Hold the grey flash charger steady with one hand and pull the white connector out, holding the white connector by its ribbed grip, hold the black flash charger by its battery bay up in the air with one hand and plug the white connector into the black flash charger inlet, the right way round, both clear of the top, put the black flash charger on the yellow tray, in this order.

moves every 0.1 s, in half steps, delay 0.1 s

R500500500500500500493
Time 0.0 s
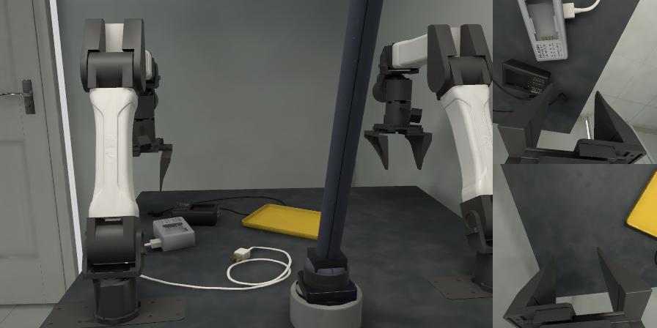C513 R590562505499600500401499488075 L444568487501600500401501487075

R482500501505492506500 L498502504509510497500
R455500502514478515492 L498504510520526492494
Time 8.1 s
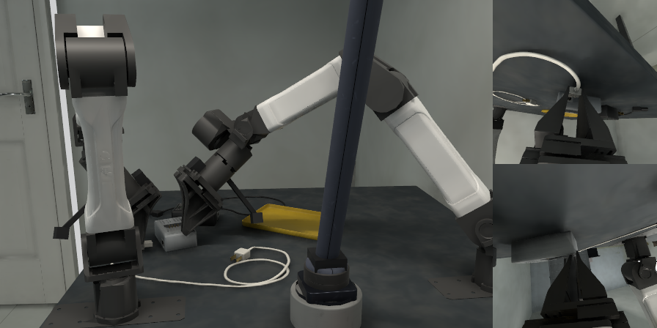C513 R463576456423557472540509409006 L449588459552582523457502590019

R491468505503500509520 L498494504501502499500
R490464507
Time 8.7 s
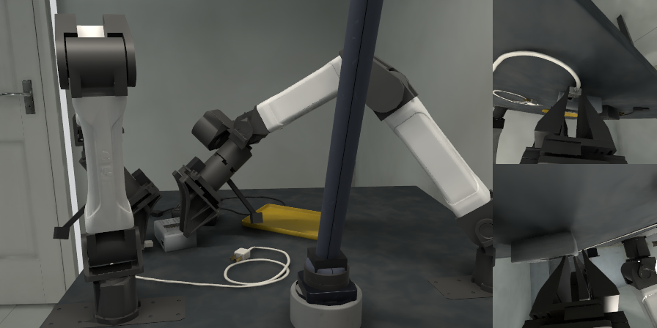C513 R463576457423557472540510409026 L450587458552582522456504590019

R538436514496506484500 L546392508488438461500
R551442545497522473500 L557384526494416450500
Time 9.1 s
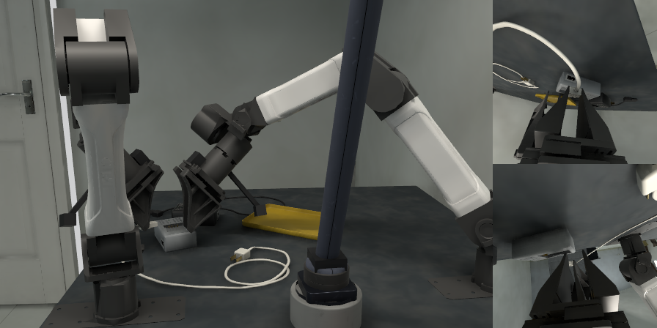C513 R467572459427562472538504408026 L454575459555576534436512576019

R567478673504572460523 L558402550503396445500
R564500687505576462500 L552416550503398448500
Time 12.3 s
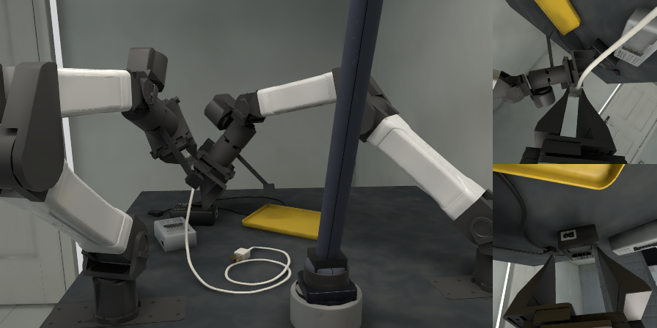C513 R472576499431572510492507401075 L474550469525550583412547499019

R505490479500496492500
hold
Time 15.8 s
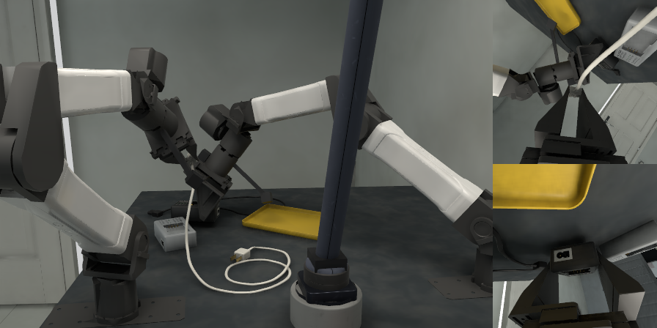C513 R470576495428570500489488401064 L474550469525550583412547499019

R481340482401526555500 L510496502499494484500
R488358481400524551500 L518488505497488467500
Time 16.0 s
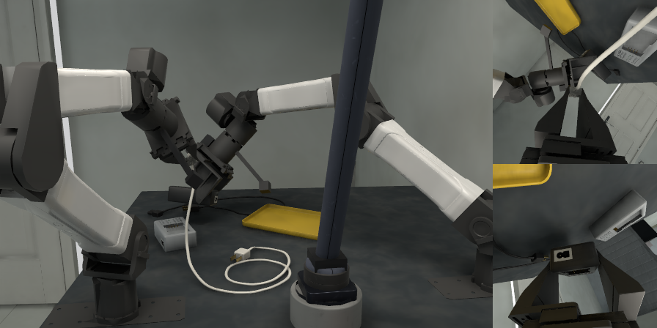C513 R470569495422562493483469407064 L474550469525550583412547499019

R486356483404522552500 L532474511496478440500
R486346485409522555500 L543458520497468418500
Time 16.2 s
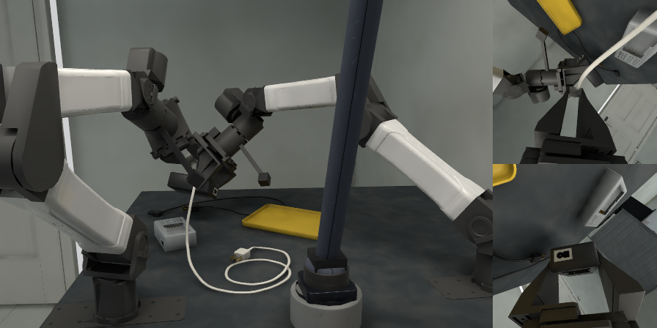C513 R469564495416553487480449417064 L475549469526549583415553496019

R489338486413520557500 L547448530497458401500
R492324488418520559500 L547440535500452390500
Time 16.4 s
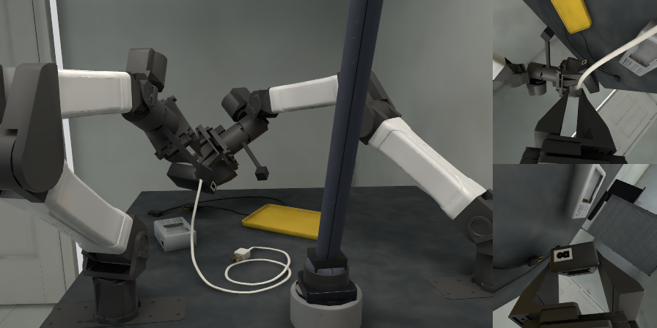C513 R469561495412545483478432430064 L478547470528546584425565489019

R495312491420520561500 L544436541500450384500
R500310489422520563500 L538436544503448384500
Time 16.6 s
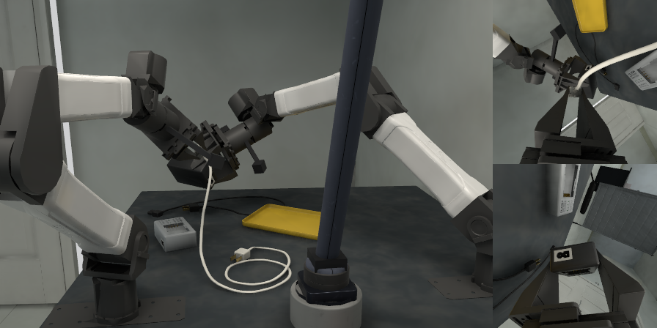C513 R469555494408534483480419445064 L481545472529541587442580482019

R509312486422522563500 L533446546502450388500
R515318483422522563500 L528454547503452395500
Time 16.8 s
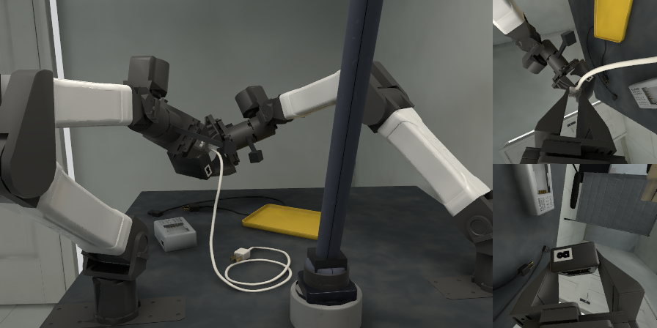C513 R468549494404523484485409461064 L484543474529535589463590476019

R516328479422522560500 L524466546503460407500
R515336475423520559500 L520478542501468422500
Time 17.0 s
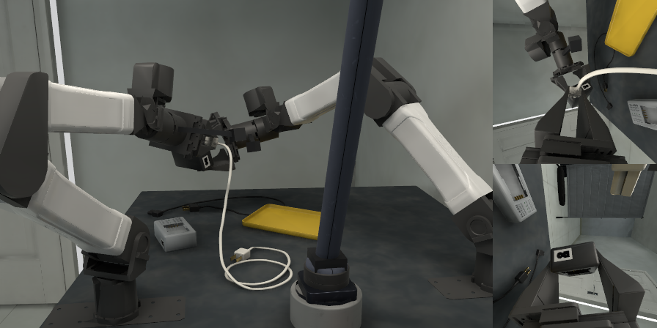C513 R469544493402512487491403480064 L486541476528530591483595473019

R513354479431520552500 L512496533499478443500
R512376483441520545500 L508510520497486465500
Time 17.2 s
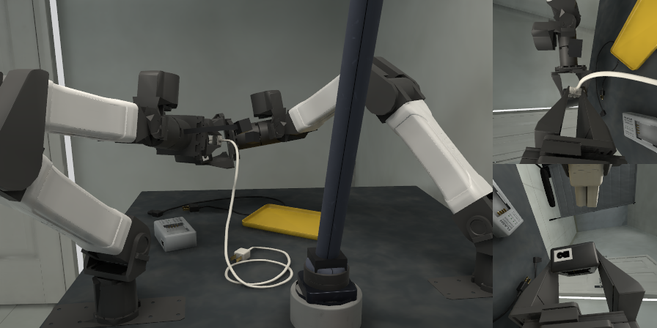C513 R469539492401503490497400498064 L488541479527528592498596471019

R510412482460514530500 L505520509496494484500
R504446475477508516500 L506528500494500497500
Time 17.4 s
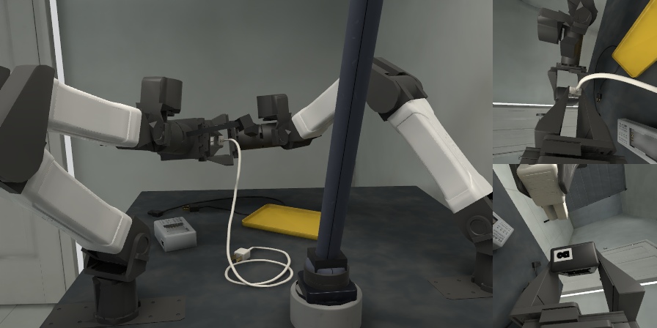C513 R470536492400497495503401511064 L488542480526527593504595470019

R501460472493502510500 L506526497496504504500
L504522496
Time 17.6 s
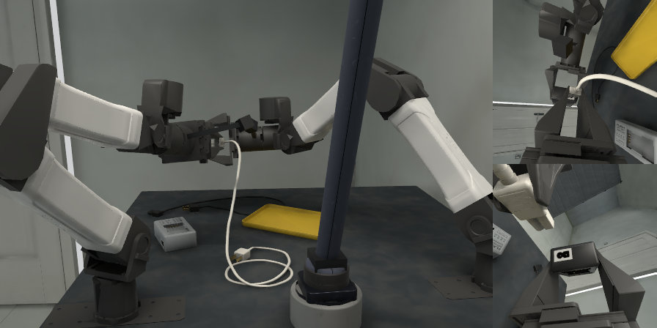C513 R470537491400496497503402517064 L488543480526528592504595469019

hold
hold
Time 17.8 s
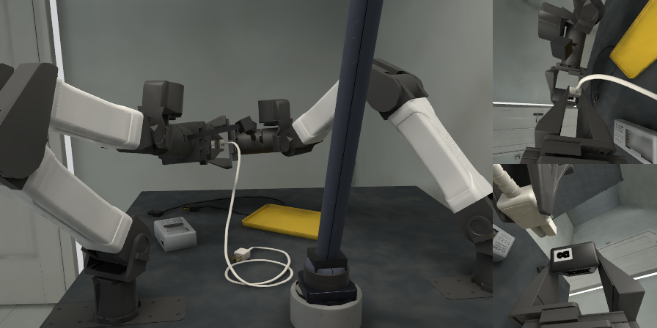C513 R469538490400496496503402518064 L488544480526529592504595469019

hold
L503510503500504500500
L501506510503504497500
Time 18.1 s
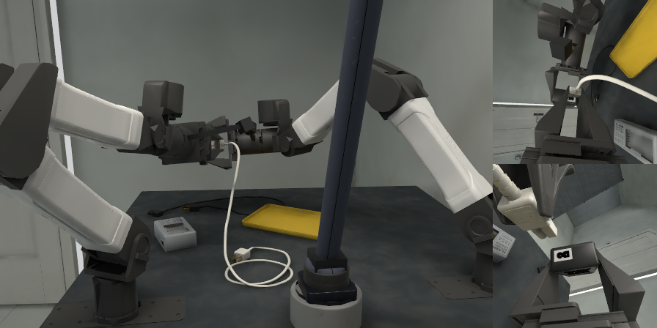C513 R469538490400496496503402518064 L488544480527529592503595469019

L495504521507506496500
L489498532510506493500
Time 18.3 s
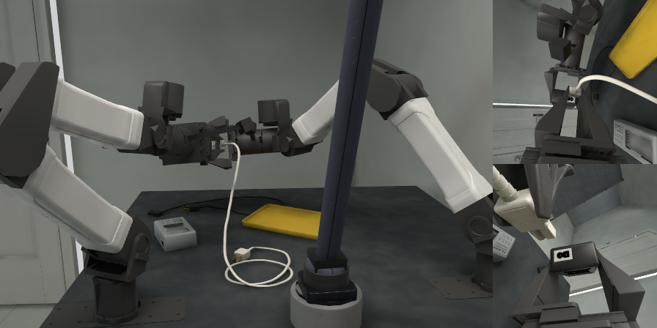C513 R469538490400496496503402518064 L488544480527529592504595469019

L480494540511504495500
L476490542510500496500
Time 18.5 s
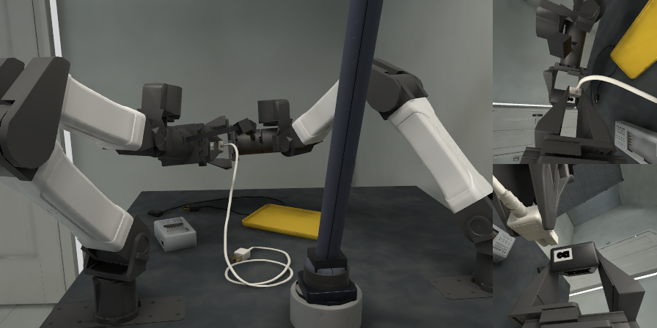C513 R469538490400496496503402518064 L486545483527528592505595469019

L478494535506498497500
L481500524503496500500
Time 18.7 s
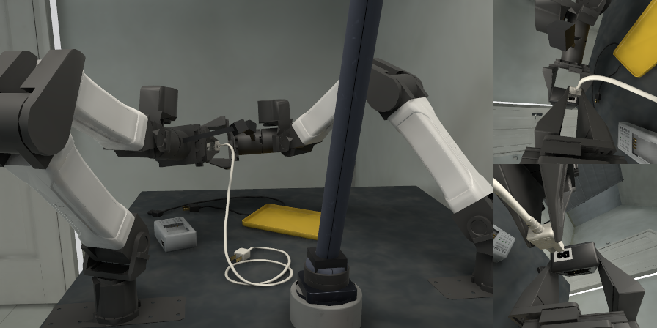C513 R469538490400496496503402518064 L484546486526528592506595469019

L487498515
hold
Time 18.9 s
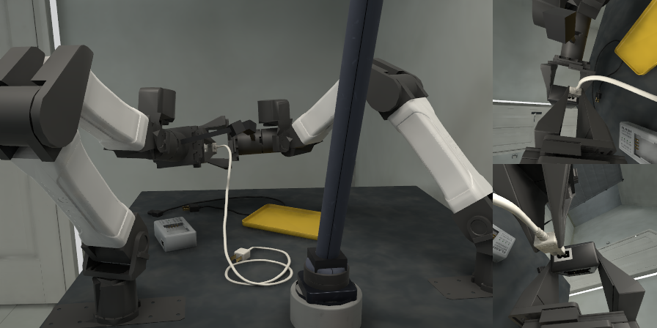C513 R469538490400496496503402518064 L483547487525529592507595469019

hold
hold
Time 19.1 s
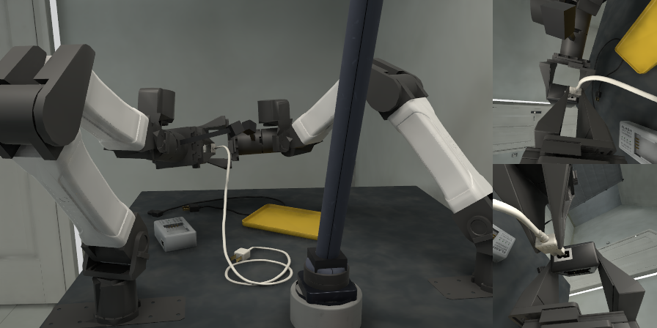C513 R469538490400496496503402518064 L482547487524529593507595469019

R506462486505498506500 L503490503503502500500
R509472483503494503500 L503492500501502499500
R509476480501492501500
hold
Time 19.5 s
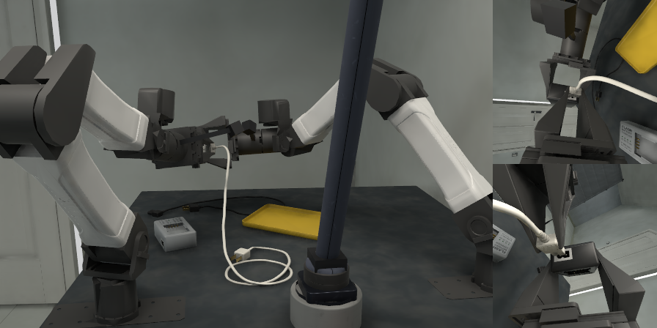C513 R469538490400497496503402518064 L482547487524529593507595469019

hold
R508472485
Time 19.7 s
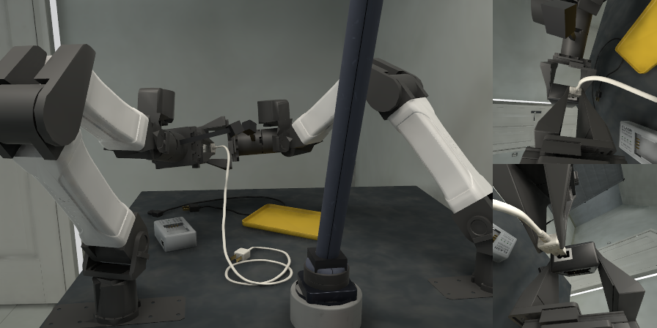C513 R470538489400497495502402519064 L483547487524529593507595469019

hold
hold
